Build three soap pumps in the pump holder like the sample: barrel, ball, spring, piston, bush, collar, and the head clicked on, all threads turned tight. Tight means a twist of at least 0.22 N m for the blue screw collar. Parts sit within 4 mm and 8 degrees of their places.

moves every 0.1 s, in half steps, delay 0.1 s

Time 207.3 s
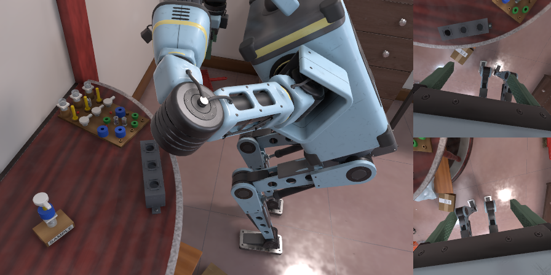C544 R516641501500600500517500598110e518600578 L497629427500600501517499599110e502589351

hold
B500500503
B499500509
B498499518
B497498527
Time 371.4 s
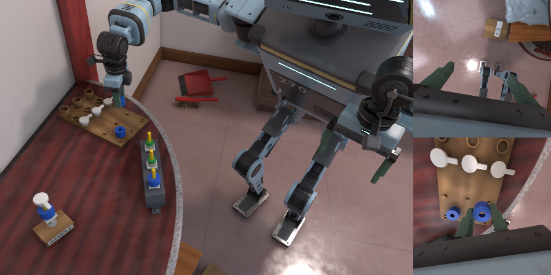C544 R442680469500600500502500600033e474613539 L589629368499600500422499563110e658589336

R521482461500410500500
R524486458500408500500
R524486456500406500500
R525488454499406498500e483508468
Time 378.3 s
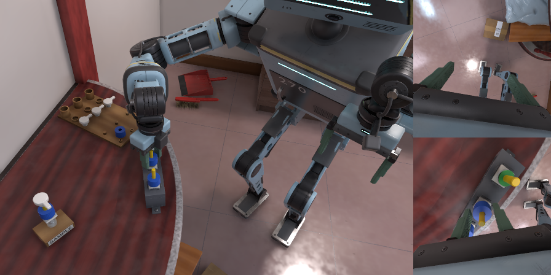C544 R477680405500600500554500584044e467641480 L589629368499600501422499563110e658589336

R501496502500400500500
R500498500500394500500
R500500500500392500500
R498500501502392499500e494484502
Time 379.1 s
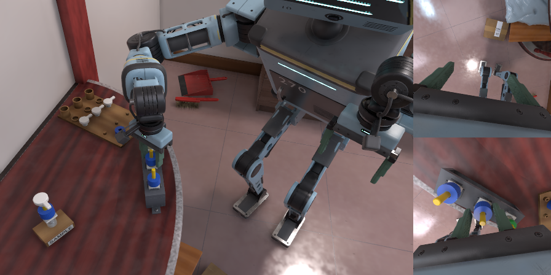C544 R478679405500600500418500557044e465636481 L589629368499600500422499563110e658589336

R500500500501392502500
R500500500501390502500
R500500500502390499500
R500500500502392499500
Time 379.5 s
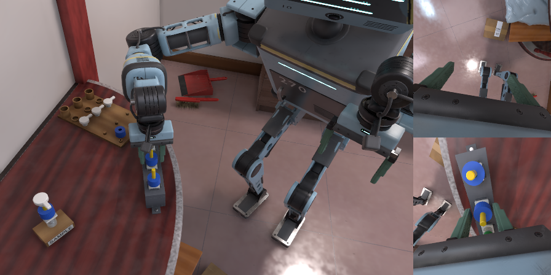C544 R478679405500600500403500477044e464633481 L589629368499600500422499563110e658589336

R500500500500392500500e496486501
R500500500500392500500
R498498501500392500500
R500500500500392500500
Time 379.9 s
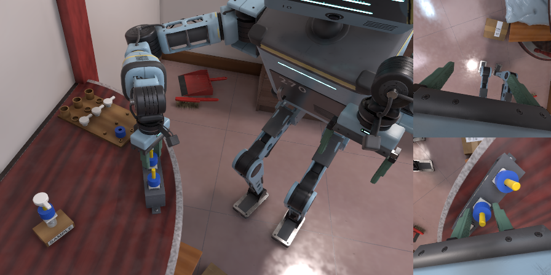C544 R477679405500600500460500408044e464630481 L589629368499600500422499563110e658589336

R500500500500392500500
R500500500500392500500e496488501
R500500500502390499500
R500500500502392499500
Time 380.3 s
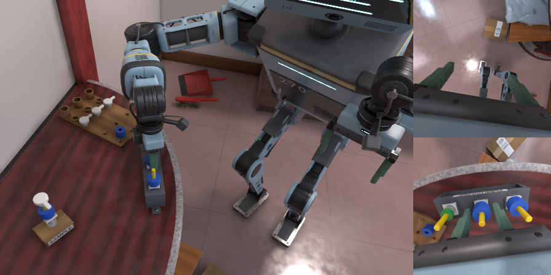C544 R477679405500600500540500408044e463629481 L589629368500600501422499563110e658589336

R500500500500394500500
R500500500500408500500
R500500500500426500500e498490501
R500500500500458500500
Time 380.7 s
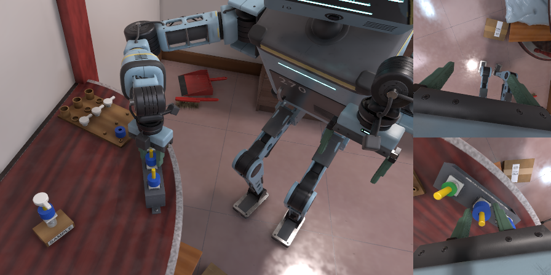C544 R477679405500600500592500460044e463628481 L589629368499600500422499563110e658589336

hold
hold
R500502500500528500486
R500504500500558500500
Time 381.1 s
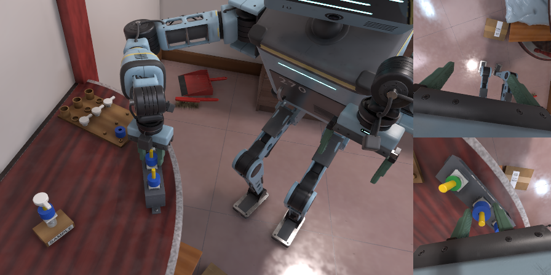C544 R477679405500600500596500471044e463627481 L589629368499600500422499563110e658589336

R502504499500580500500
R502504499498594501500
R502504499498600501500e501506502
R502504499500600500495
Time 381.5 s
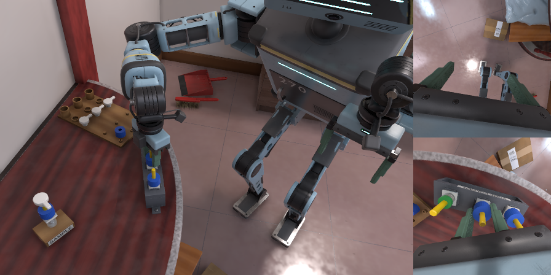C544 R477679405500600500565500424033e463629481 L589629368499600500422499563110e658589336

R502504499500600500500
R502504499499600498500
R502504499499600498500e501506502
R502504499500602500500
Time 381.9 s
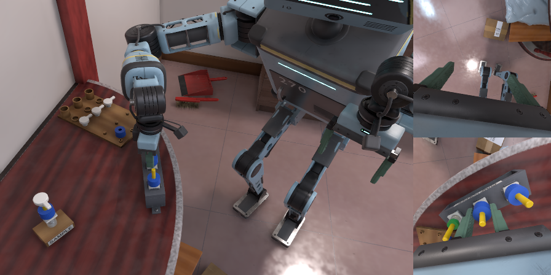C544 R477679406500600500485500401033e464630481 L589629368499600500422499563110e658589336

R502504499500600500500
R502504499497600499500
R501504497497602499500e503508501
R501504497499600498500
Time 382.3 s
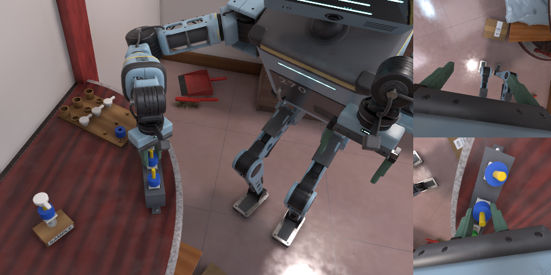C544 R477679406500600500426500432033e464632481 L589629368499600500422499563110e658589336

R501504497500600500500
R501504497498602501500
R501504497497602499500e503510501
R501504497497600499500
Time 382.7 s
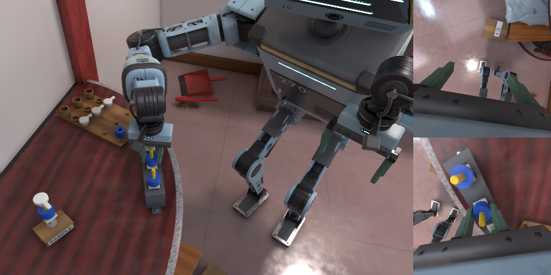C544 R477679406500600500401500512033e465634481 L589629368499600500422499563110e658589336

R501504497498602501500
R501504497498602501500
R501504497497600499500e503510501
R501504497497600499500
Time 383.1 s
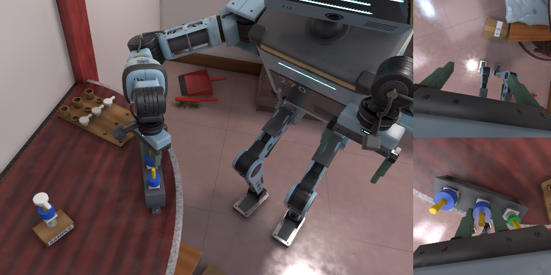C544 R477680406500600500437500578033e466637481 L589629368499600500422499563110e658589336

R501504497498600501500
R501504497498602501500
R501504497497602499500e504512500
R501504497497598499500
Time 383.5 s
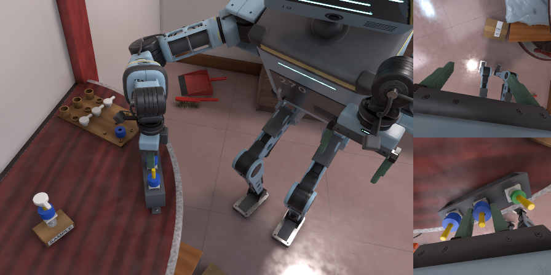C544 R477680406500600500509500600033e466639481 L589629368499600500422499563110e658589336

R501504497498586501500
R501504497498564501510
R501502497498510501500
R501500497500454500500
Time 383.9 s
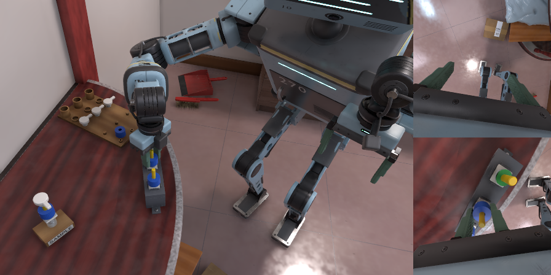C544 R478680406500600500559500581040e467642480 L589629368499600500422499563110e658589336

R500498500500418500500e493482503
R498498501500400500500
R498498501500392500500
R500498500502390499500
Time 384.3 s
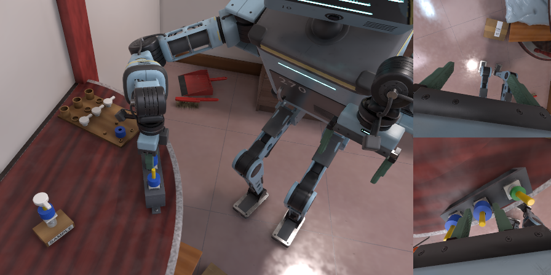C544 R477680405500600500498500600043e466639481 L589629368499600500422499563110e658589336

R500498500502392499500
R500500500500392500500e494482502
R500502500500392500500
R500500500502392499500
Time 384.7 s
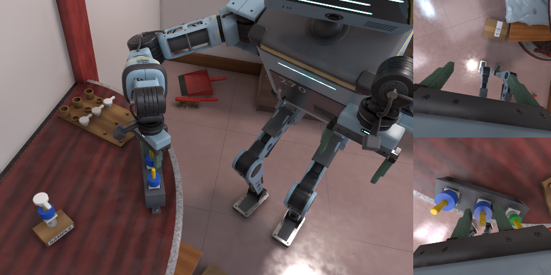C544 R477679405500600500432500573043e465636481 L589629368499600500422499563110e658589336

R500500500502392499500
R500500500500392500500
R500500500500390500500e494486502
R500500500500392500500
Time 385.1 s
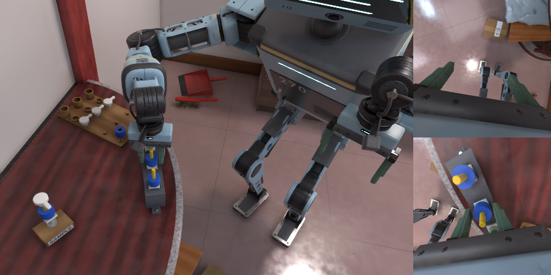C544 R477680405500600500400500499043e465634481 L589629368499600500422499563110e658589336

R500500500500392500500
R500500500500392500500
R500500500501392502500
R500500500501392502500e497484499
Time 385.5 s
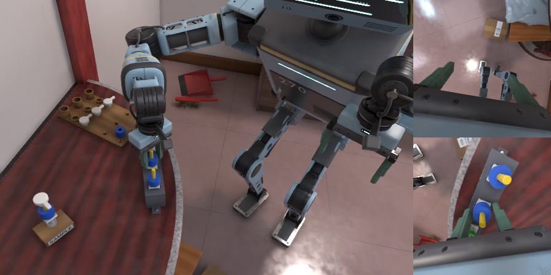C544 R477679405500600500441500419043e464632481 L589629368499600500422499563110e658589336

R500500500502392499500
R498500501502392499500
R500500500500392500500
R500500500500392500500
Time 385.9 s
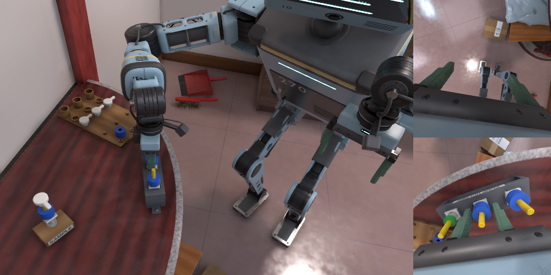C544 R477680405500600500509500400043e464629481 L589629368499600500422499563110e658589336

R501500502500392500500
R500500500500396500500e496488501
R500500500500408500500
R500500500500426500500
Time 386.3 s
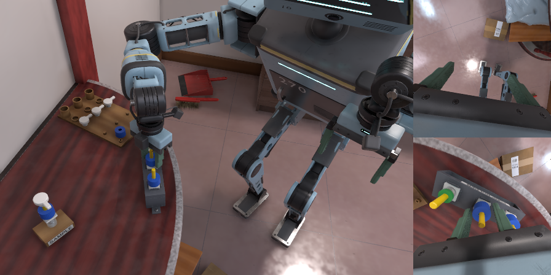C544 R477679405500600500584500446043e463628481 L589629368500600501422499563110e658589336

R500500500500458500500
R500500500500486500500
hold
hold
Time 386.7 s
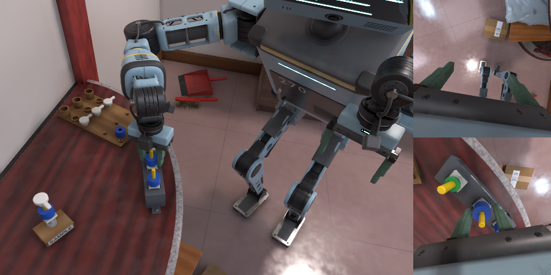C544 R477679405500600500595500470043e463627482 L589629368499600500422499563110e658589336

R500502500500530500486
R500502500500562500500
R500504500500586500500e501504497
R502504499500602500500
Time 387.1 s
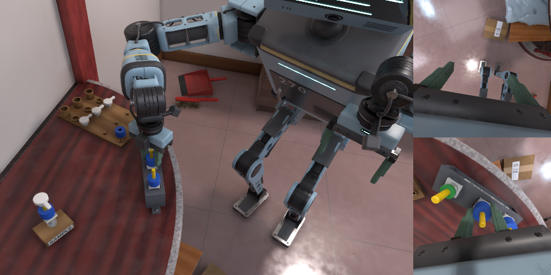C544 R477680405500600500581500442034e463628482 L589629368499600500422499563110e658589336

R502504499500608500500
R502504499499608498495
R502504499499608498500e502506499
R502504499500608500500
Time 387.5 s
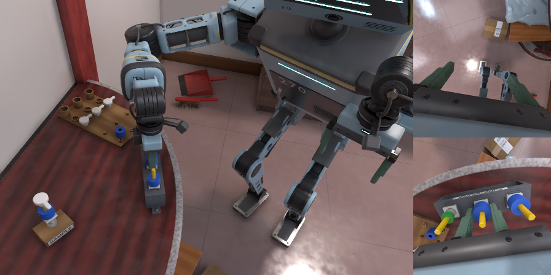C544 R477680406500600500523500403033e463630481 L589629368499600500422499563110e658590336

R502504499500608500500
R502504499500608500500
R502504499498608501500e502508499
R501504497498608501500
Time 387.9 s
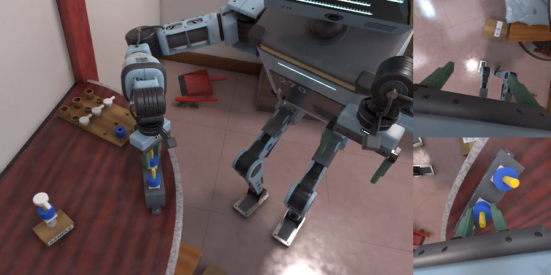C544 R477680406500600500436500424033e464632481 L589629368499600500422499563110e658589336

R501504497499608498500
R501504497499608498500
R501504497498608501500e503508501
R501504497498608501500
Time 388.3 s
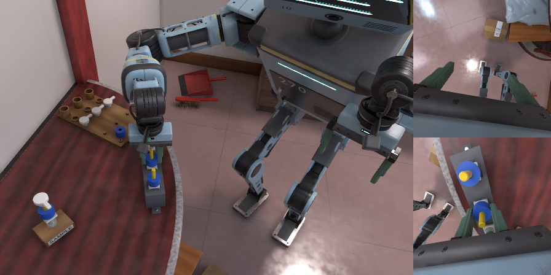C544 R477680406500600501400500496033e465634481 L589629368499600500422499563110e658589336

R501504497497608499500
R501504497497608499500
R501504497498608501500e504512499
R501504497498608501500
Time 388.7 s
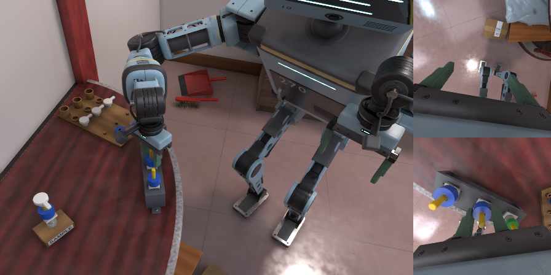C544 R477680406500600500429500570033e465637481 L589629368499600500422499563110e658589336

R501502497497608499500
R501502497497610499500
R501502497498610501500e506512498
R501502497498606501500
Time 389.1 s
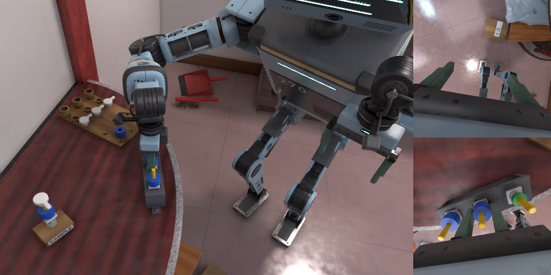C544 R477680406500600500494500600033e466640481 L589629368499600500422499563110e658589336

R501502497497592499500
R501502497497568499510
R501502497500512500500
R499500498500454500500e494488500
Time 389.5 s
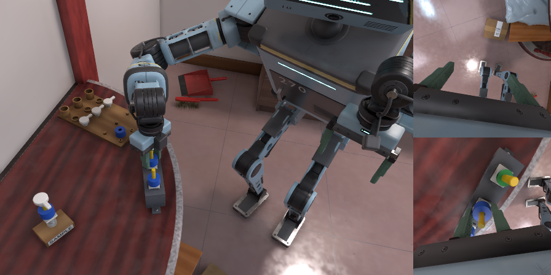C544 R478681406500600500559500581043e468642480 L589629368499600500422499563110e658589336

R499496498500418500500
R500496500500400500500
R500498500500394500500
R500500500500392500500
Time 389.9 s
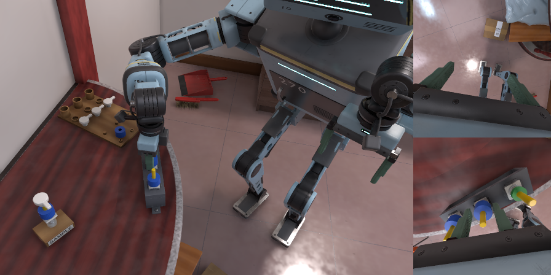C544 R477680405500600500498500600043e466640480 L589629368499600500422499563110e658590336

R501500502502390499500e494482502
R501500502502392499500
R498500501500392500500
R500500500500392500500
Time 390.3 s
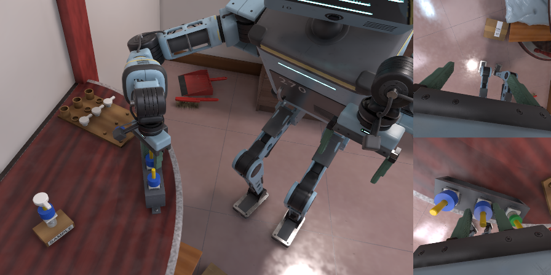C544 R478680405500600500425500566043e465637481 L589629368499600500422499563110e658589336

R500500500500392500500e496484500
R500500500500392500500
R500500500502392499500
R500500500502392499500
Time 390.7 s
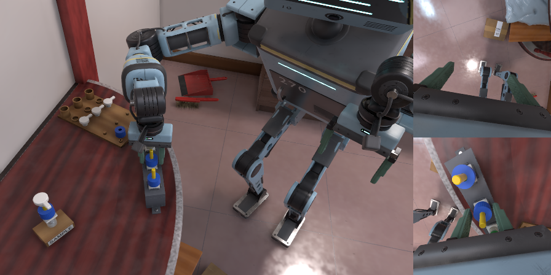C544 R477680405500600500401500489043e465634481 L589629368499600500422499563110e658589336

R500500500500392500500
R500500500500392500500e496486501
R500500500500392500500
R500500500500392500500
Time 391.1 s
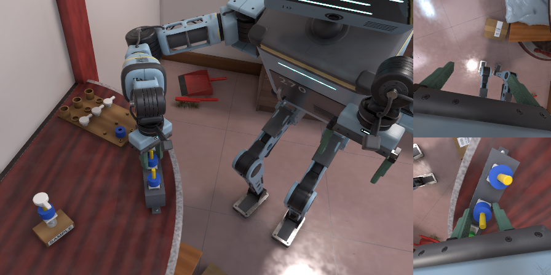C544 R477680405500600500441500419043e464632481 L589629368499600500422499563110e658589336

R500502500500392500500
R500500500500392500500
R500500500500390500500e496486501
R500500500500392500500
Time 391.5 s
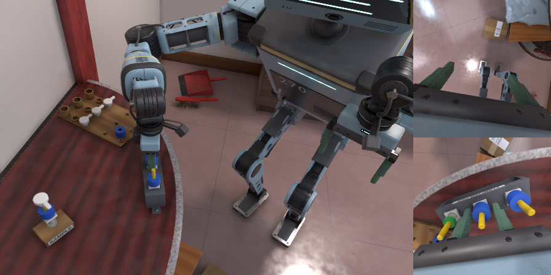C544 R477680405500600500509500400043e464630481 L589629368499600500422499563110e658589336

R500498500500392500500
R500500500500394500500
R500500500500408500500
R500500500500428500500
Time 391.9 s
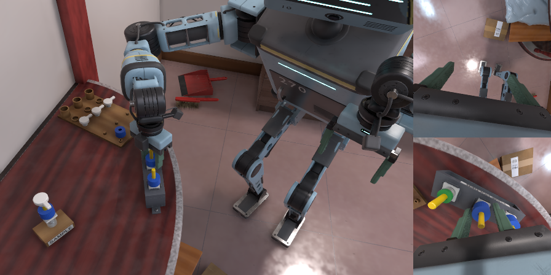C544 R478680405500600500584500446043e463628481 L589629368499600500422499563110e658589336

R500500500500458500500
hold
hold
hold
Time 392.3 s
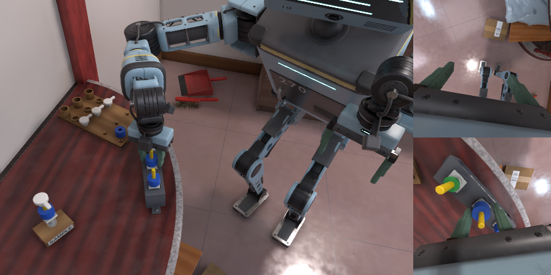C544 R478680405500600500595500470043e463628481 L589629368499600500422499563110e658589336

R498500501
R496502501500504500485e498492501
R498502501500528500500
R500502500500556500500
R500504500500580500500
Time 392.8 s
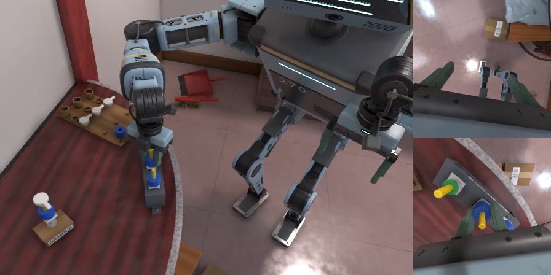C544 R477680406500600500590500456033e463627482 L589629368499600501422499563110e658589336

R500504500500596500500
R500504500500602500495
R500504500500602500500e502506499
R500504500498602501500
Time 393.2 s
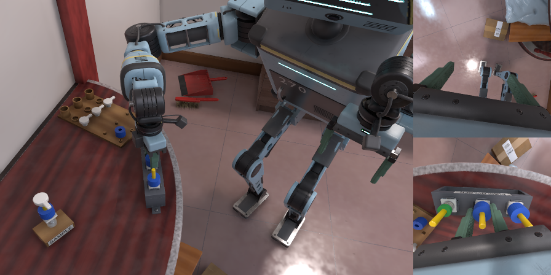C544 R477680406500600500538500407033e463630482 L589629368499600500422499563110e658589336

R500504500498604501500
R500504500500602500500
R499504498500602500500e501506497
R499504498500604500500
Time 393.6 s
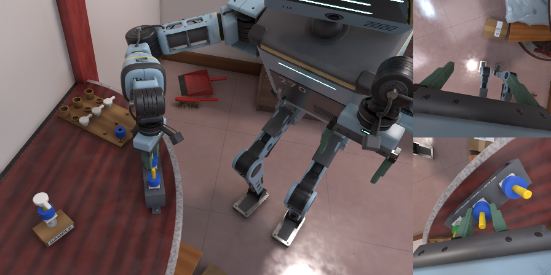C544 R477681406500600500471500404033e464631482 L589629368499600500422499563110e658589336

R499504498500602500500
R499504498498602501500
R499504498498602501500e503508501
R499504498498604501500
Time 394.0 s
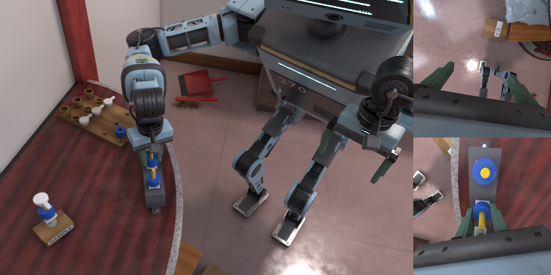C544 R477681406500600500407500462033e464633482 L589629368499600500422499563110e658589336

R499504498500604500500
R499504498500602500500
R499504498498602501500e502508499
R499504498498602501500
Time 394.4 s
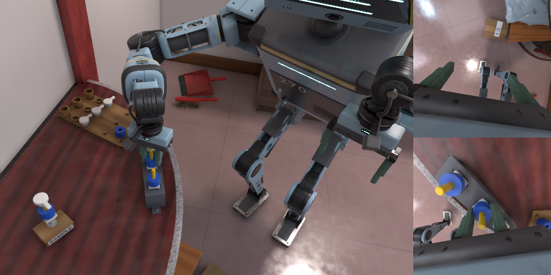C544 R477681406500600500408500539033e465636481 L589629368499600500422499563110e658589336

R499504498498604501500
R499504498500604500500
R499504498500602500500
R499504498498602501500e504510499
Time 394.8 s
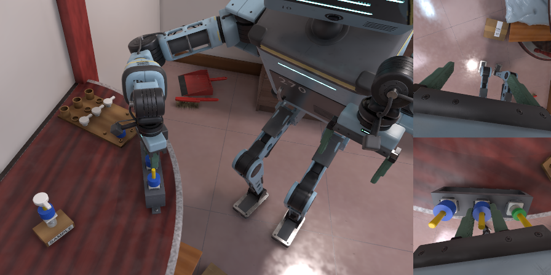C544 R477681406501600500462500593033e466638481 L589629368499600500422499563110e658589336

R499504498498600501500
R499504498498588501500
R499504498500576500500
R501502497500564500500
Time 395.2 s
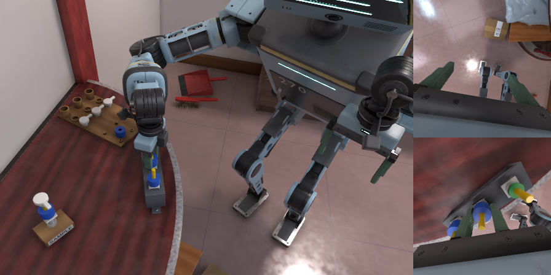C544 R477681406500600500530500595034e467641481 L589629368499600500422499563110e658590336

R499502498498550501500
R499502498498530501500
hold
hold
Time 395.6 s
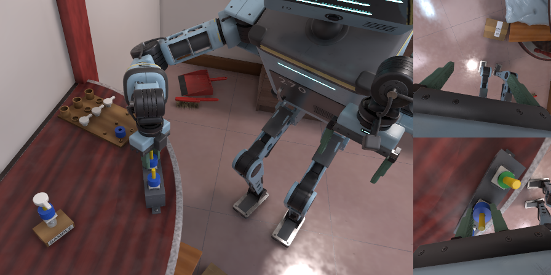C544 R477681406500600500557500582033e468643481 L589629368499600500422499563110e658589336

R500500500500500500500
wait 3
R500500500500500500511
hold
hold
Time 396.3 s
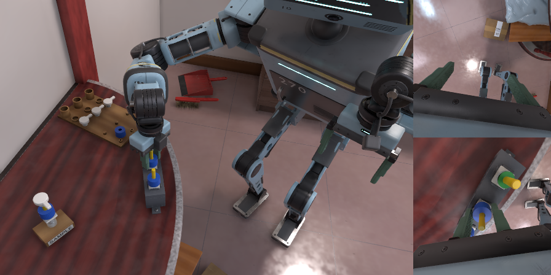C544 R477681406500600501556500583038e468643481 L589629368499600500422499563110e658589336

hold
hold
R499488498500502500500e496488500
R501472497e488470498
R499444498e481444497
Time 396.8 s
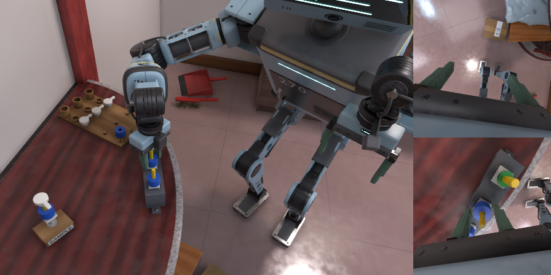C544 R477679406500600500557500582044e467642480 L589629368499600500422499563110e658589336

R498418501500500500503e478424498
R488412518e478422515
R472426539500498500500e481434540
R454474559500494500500e487466565
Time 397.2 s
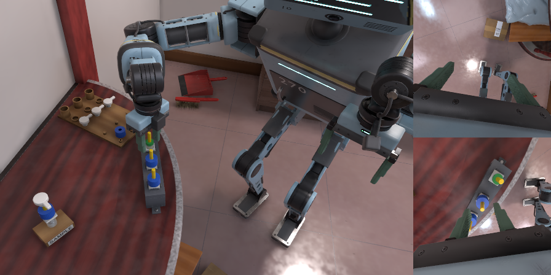C544 R476664407500600500557500582047e463627481 L589629368499600501422499563110e658590336

R442528572501492497500e495496586
R440558577501492497500
R439564580500492500500
R441564579500492500500
